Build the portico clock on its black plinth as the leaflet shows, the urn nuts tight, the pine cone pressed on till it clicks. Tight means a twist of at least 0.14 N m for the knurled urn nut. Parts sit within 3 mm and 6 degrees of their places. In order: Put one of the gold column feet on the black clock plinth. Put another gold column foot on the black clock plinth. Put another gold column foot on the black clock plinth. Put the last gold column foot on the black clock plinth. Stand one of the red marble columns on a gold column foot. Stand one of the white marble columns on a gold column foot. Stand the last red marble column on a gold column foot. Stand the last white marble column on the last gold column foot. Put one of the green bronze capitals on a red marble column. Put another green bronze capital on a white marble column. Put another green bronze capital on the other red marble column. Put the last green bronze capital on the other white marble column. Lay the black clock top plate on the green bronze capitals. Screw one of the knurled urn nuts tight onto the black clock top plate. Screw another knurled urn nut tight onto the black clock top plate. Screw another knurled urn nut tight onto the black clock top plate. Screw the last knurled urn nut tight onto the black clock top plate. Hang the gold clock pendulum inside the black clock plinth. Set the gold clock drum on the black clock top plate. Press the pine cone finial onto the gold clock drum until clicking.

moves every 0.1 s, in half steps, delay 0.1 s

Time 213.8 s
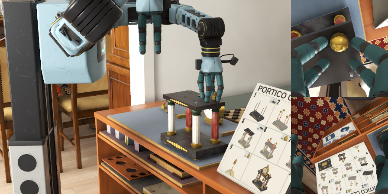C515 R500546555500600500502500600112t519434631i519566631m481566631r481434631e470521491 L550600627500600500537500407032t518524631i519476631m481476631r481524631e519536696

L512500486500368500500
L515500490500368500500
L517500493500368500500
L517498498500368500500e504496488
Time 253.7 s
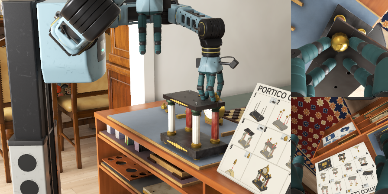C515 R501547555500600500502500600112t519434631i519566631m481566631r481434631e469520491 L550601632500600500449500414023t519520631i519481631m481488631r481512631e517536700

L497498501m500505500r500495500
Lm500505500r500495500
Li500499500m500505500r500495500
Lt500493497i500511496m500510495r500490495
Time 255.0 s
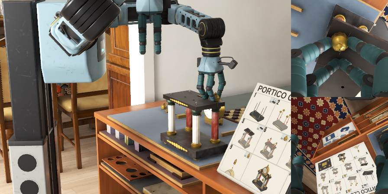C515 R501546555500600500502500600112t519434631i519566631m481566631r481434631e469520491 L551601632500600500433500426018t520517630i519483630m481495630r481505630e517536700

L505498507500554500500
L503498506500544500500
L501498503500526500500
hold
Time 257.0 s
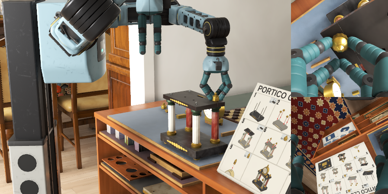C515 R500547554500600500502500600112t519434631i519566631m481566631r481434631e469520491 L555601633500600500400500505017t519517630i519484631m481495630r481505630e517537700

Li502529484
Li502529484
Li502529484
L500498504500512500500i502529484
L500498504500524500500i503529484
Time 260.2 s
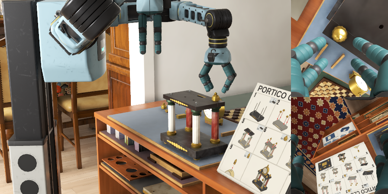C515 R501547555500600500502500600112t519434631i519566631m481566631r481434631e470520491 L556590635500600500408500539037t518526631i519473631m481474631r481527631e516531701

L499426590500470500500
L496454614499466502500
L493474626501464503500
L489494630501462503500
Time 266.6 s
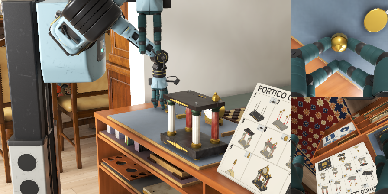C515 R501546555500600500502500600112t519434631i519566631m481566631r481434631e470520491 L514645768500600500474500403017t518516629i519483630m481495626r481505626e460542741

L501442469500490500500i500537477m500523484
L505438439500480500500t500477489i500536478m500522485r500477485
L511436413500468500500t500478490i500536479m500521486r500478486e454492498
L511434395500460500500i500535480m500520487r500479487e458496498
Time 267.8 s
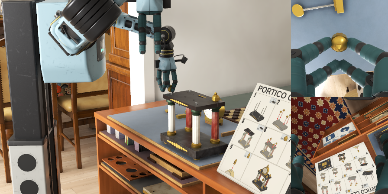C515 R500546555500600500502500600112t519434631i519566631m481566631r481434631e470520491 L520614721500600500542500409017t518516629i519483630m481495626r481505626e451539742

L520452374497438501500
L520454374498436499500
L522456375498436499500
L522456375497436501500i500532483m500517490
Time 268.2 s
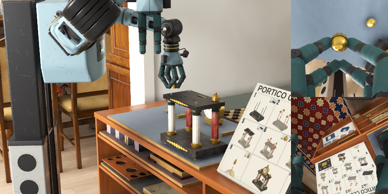C515 R501546555500600500502500600112t519434631i519566631m481566631r481434631e470520491 L524606699500600501573500432017t518516630i519483630m481495626r481505626e464539741

Re500500500 L524458376497436501500e608486472
L523460378498436499500
L523462378500436500500
L523464378500438500500
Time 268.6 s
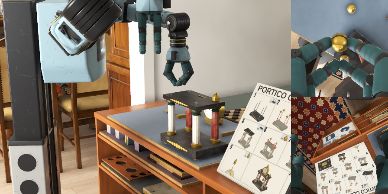C515 R501546555500600499502501600112t519434631i519566631m481566631r481434631e470520491 L529599677500600500594500465017t518516630i519483630m481495626r481505626e484536735

L524466379497438501500
L524470379498440499500
L523474378498442499500e593482416
L524476376498444499500e586480408
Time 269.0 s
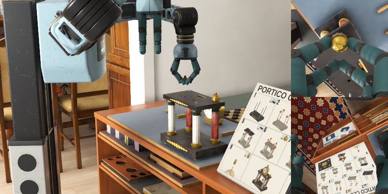C515 R501546555500600499502501600112t519434631i519566631m481566631r481434631e470520491 L534593655500600501600500502017t518516630i519483630m481495626r481505626e502534721

L523480378498446499500e577480399
L524484379498448499500
L522492383498452499500i500531483r500483490
L521498389496456498500
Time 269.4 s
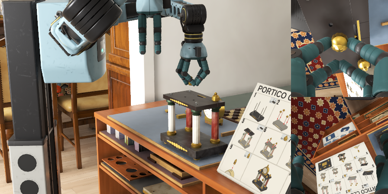C515 R501547555500600500502500600112t519434631i519566631m481566631r481434631e470520491 L538590633499600501594500534017t518516630i519483630m481495626r481505626e515531703

L517510400496462498500
L515520417496470498500
L511530442498478499500
L506534467499484497500
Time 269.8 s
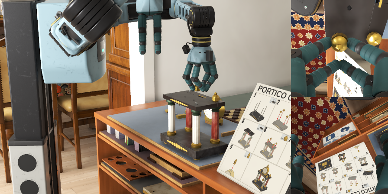C515 R501547554500600500502500600112t519434631i519566631m481566631r481434631e470520491 L542592616499600500584500554017t518516630i519483630m481495626r481505626e521532688

L503526486499490497500
hold
L499504502
hold
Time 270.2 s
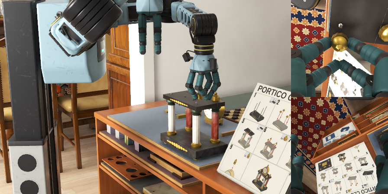C515 R501547555500600500502500600112t519434631i519566631m481566631r481434631e470520491 L542596613500600500581500559017t518516630i519483630m481495626r481505626e521534686

hold
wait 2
L497498505
hold
L497500505
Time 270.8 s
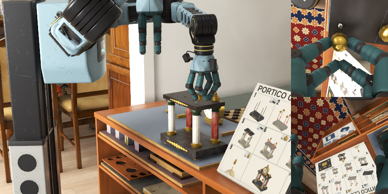C515 R501547554500600500502500600112t519434631i519566631m481566631r481434631e470520491 L542596613500600500581500559017t518516630i519483630m481495626r481505626e521534686

hold
hold
hold
L493500508
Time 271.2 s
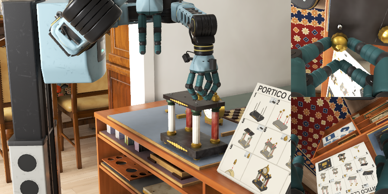C515 R501547554500600500502500600112t519434631i519566631m481566631r481434631e470520491 L542596613500600500581500559017t518516630i519483630m481495626r481505626e521534687

L490500515
L488504518
L489506517t500482493
L491506513
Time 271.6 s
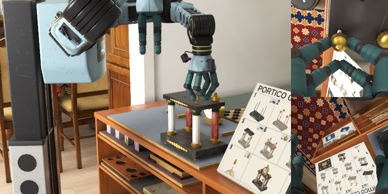C515 R500547555500600500502500600112t519434631i519566631m481566631r481434631e470520491 L541597616501600500581499559017t518517630i519483630m481495626r481505626e521534689

L493506508
L495508504
L496510503
L497510501i500530484m500516491r500484491
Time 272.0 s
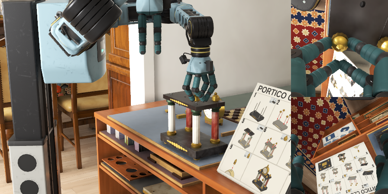C515 R501547554500600500502500600112t519434631i519566631m481566631r481434631e470520491 L540599616500600500581500559018t518517630i519483630m481495626r481505626e520535690

L497510501
hold
hold
Lt500482493i500529485m500515492r500485491
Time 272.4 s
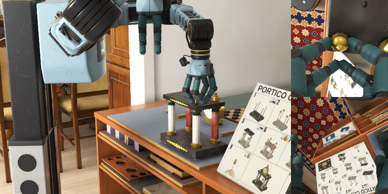C515 R500547555500600500502500600112t519434631i519566631m481566631r481434631e470520491 L540600616500600500581500559018t518517630i519484630m481495627r481505627e521535690

hold
Lt500483493
L496500503500506500500i500528485m500514492r500485492
L495500502500530500500
L489500499500562500500
L485500499500594500500
L482500499500614500500
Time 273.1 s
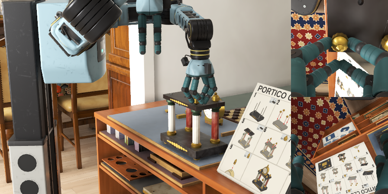C515 R500547554500600500502500600112t519434631i519566631m481566631r481434631e470520491 L539600616500600500592500538018t518517630i519484630m481495627r481505627e521535690

L480500503500624500500
L479500505500628500500
L481500510499630502500
L483500514499630502500e497494510
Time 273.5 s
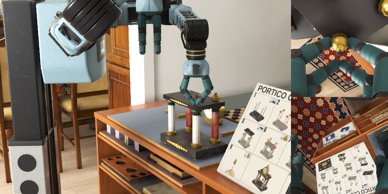C515 R500546554500600500502500600112t519434631i519566631m481566631r481434631e470520491 L536600616500600500593500464018t518517630i519483630m481495627r481505627e520536691

L485500515500630500500
L489500517500630500500
L492500519500630500500
L496500520500630500500
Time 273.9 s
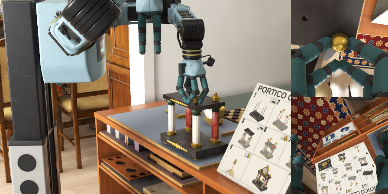C515 R500546555500600500502500600112t519434631i519566631m481566631r481434631e470520491 L533600618500600500539500408018t518517630i519483630m481495627r481505627e520535693

L500500521500630500500
L503500520500630500500
L508500518500628500500
L509500516500628500500
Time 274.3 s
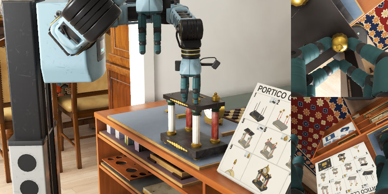C515 R500546555500600500502500600112t519434631i519566631m481566631r481434631e470520491 L533600622500600500461500408018t518517630i519483630m481495627r481505627e518536696

L513500514500630500500
L515500510500630500500
L517500507500630500500e499494502
L517500502500630500500
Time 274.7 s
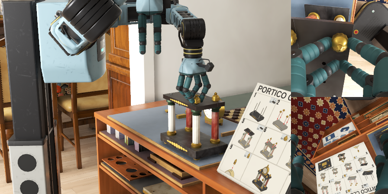C515 R501546555500600500502500600112t519434631i519566631m481566631r481434631e470520491 L536600624500600500407500463018t518517630i519483630m481495627r481505627e518536698

L517500498500630500500
L516500495500630500500
L515500492500628500500
L513500489500626500500
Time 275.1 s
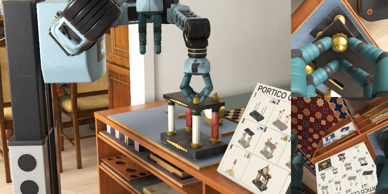C515 R501546555500600500502500600112t519434631i519566631m481566631r481434631e470520491 L539600624500600500409500541018t518517630i519483630m481495627r481505627e518536697

L509500487500616500500
L507500488501600498500
L502500492501564498500
hold
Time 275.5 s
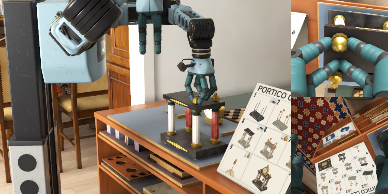C515 R501546555500600500502500600112t519434631i519566631m481566631r481434631e470520491 L542600622500600500455500589018t518517630i519484630m481495627r481505627e519536694

L498500499500510500500
L497500501
hold
hold
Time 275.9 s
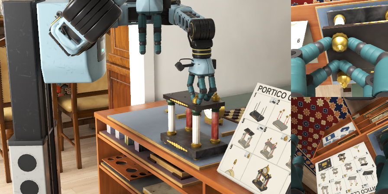C515 R501546555500600500502500600112t519434631i519566631m481566631r481434631e470520491 L542600622500600501462499593018t518517630i519484630m481495627r481505627e519536694

L499500502500494500500t500487496i500522490m500511494r500489494
L498500504498486499500t500496499i500508497m500504498r500496498
L496500507498462499500t500501500i500499500m500499500r500501500
L493500512500432500500t500503500i500497500m500497500r500503500
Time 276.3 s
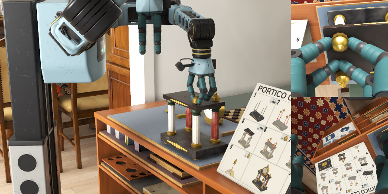C515 R500546555500600500502500600112t519434631i519566631m481566631r481434631e470520491 L542600622500600500454500589020t518519631i519483630m481494627r481506627e519536695

L488500514500402500500t500504500i500495500m500495500r500505500e495492513
L485500515500384500500t500506500i500494500m500488502r500512502
L480498512500374500500t500506500i500494500m500487503r500513503
L479498509500370500500t500502500i500497500m500488503r500512503
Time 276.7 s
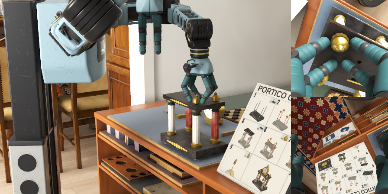C515 R501547555500600500502500600112t519434631i519566631m481566631r481434631e470520491 L539600624500600500409500542032t518524631i519477630m481484628r481516629e518535697

L478498504500368500500m500492502
L477498501500366500500r500505501
L477498497500368500500i500501501
L479498493500368500500m500499501r500502501
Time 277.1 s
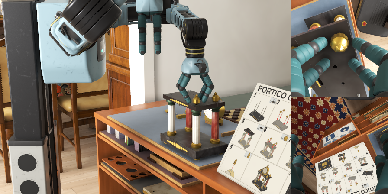C515 R500546555500600500502500600112t519434631i519566631m481566631r481434631e470520491 L536600624500600500407500462033t518524631i519475631m481477630r481523630e518536698

L482500488500368500500m500499501e504494488
L485500485500368500500
L489500483500368500500
L492498482500368500500
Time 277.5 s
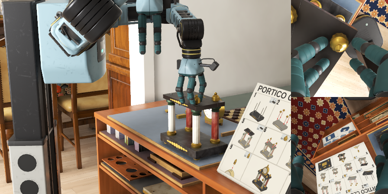C515 R500547555500600500502500600112t519434631i519566631m481566631r481434631e470520491 L533600622500600500464500407032t518524631i519476631m481476631r481524631e519535696

L494498481500368500500
L501498482500368500500
L505498482500368500500
L510500482498368499500
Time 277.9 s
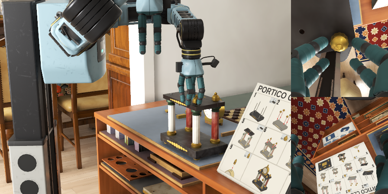C515 R500546555500600500502500600112t519434631i519566631m481566631r481434631e470520491 L534600618499600500543500410032t518524631i519476631m481476631r481524631e520535693

L512500486499368497500
L515500490501368498500
L515498492500368500500e504496484
L518498496500368500500e502494492
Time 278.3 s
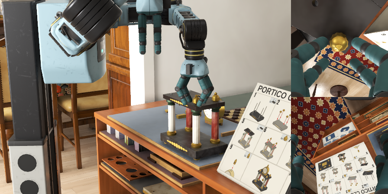C515 R500546555500600500502500600112t519434631i519566631m481566631r481434631e470520491 L536600616500600500595500469032t518524631i519476631m481476631r481524631e521536690

L518498501500368500500
L519500506500368500500
L518498510498368499500
L516498513498368499500
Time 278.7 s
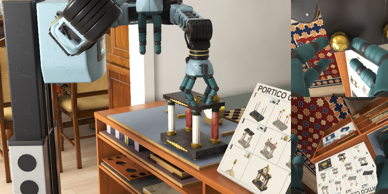C515 R501547554500600500502500600112t519434631i519566631m481566631r481434631e470520491 L540600616500600500588500548032t518524631i519476631m481476631r481524631e521535689

L511498517500368500500
L509500521500370500500
L506500519500382500500
L504500518500400500500
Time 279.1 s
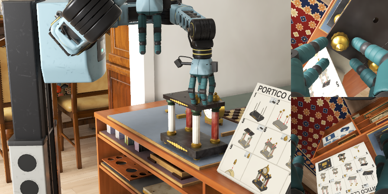C515 R500547555500600500502500600112t519434631i519566631m481566631r481434631e470520491 L542600619500600500528500596032t518524631i519476631m481476631r481524631e520536692

L501498512500436500500e498492504
L499498506500468500500
L498498504
hold
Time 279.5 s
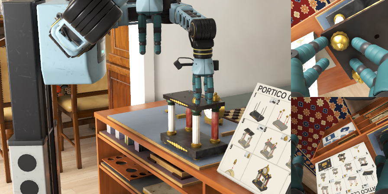C515 R500546555500600500502500600112t519434631i519566631m481566631r481434631e470521491 L542600620500600500499500600032t518524631i519476631m481476631r481524631e520534692

hold
Lt500495501i500506500m500505500r500495500
Lt500490501
Lt500493501i500506500m500505500r500495500
Lt500494500i500506500m500505500r500495500
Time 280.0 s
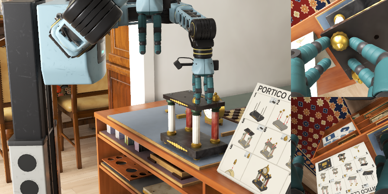C515 R500546555500600500502500600112t519434631i519566631m481566631r481434631e470521491 L542600620500600500499500600022t518519632i519480632m481480631r481520631e520534693

Lt500500499i500501499m500505500r500495500
Lt500486495i500519493m500516494r500484494
L498500499500506500500t500476488i500533482m500529484r500471484
L496500495500532500500t500474487i500536480m500529482r500471482
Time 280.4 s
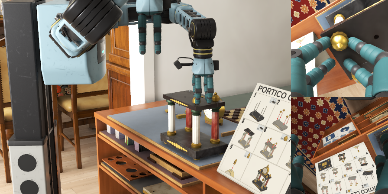C515 R501547555500600500502500600112t519434631i519566631m481566631r481434631e470521491 L543600620500600500500500600019t518517631i519482631m481494627r481506627e520534692

L494498490500564500500t501477490i500532483m500518490r500482490
L490498485500598500500t501480492i500529486m500514493r500486493
L486498483500618500500t501481493i500528487m500512494r500488494
L482498483500630500500t500482493i500527487m500511494r500489494
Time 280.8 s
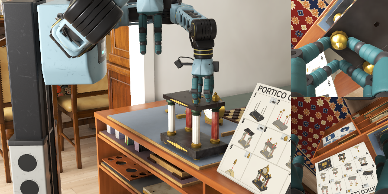C515 R501547554500600500502500600112t519434631i519566631m481566631r481434631e470521491 L542600618500600500548500588018t519516631i519482631m481495627r481506627e520535691

L480498487500632500500t500483493i500525489m500509495r500490495
L475498491500634500500t500485494i500522490m500507496r500493496
L475498496500634500500t500486495i500521492m500506498r500494498
L474500502500634500500t500487495i500520492m500505498r500495498
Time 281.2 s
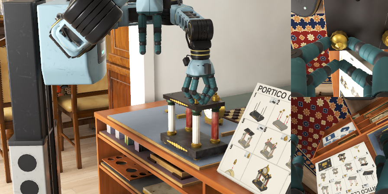C515 R501547554500600500502500600112t519434631i519566631m481566631r481434631e470521491 L539600615500600500597500525018t518517631i519482631m481494627r481506627e521536689

L475500505500634500500i500519492m500504498r500496498
L476500510500634500500t500488496i500518493m500504498r500496498e498498508
L479500514500634500500m500503498r500497498e497494510
L482498517500634500500i500517494m500503499r500497499
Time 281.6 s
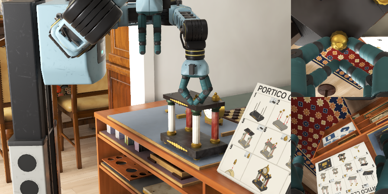C515 R500546554500600500502500600112t519434631i519566631m481566631r481434631e470521491 L535600616500600499584500447019t518517631i519482631m481494627r481506627e520536691

L486498522500634500500t500489496m500502499r500498499
L489500524500634500500
L494500524500634500500i500517494
L498500524501634498500r500498499
